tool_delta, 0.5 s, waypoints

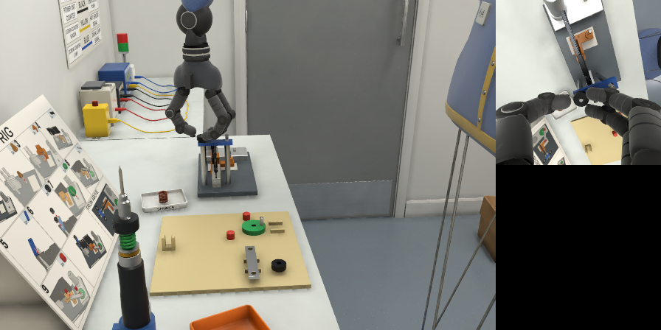R -113 383 1121, 1 100 -1, 94 -1 -35, 22, tips 0 -23 158, 15 21 160, -15 22 160. Camera 520, 0 38 93, 100 1 0

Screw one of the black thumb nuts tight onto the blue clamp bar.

R498501500500500391499t500501500i500500500m500500500
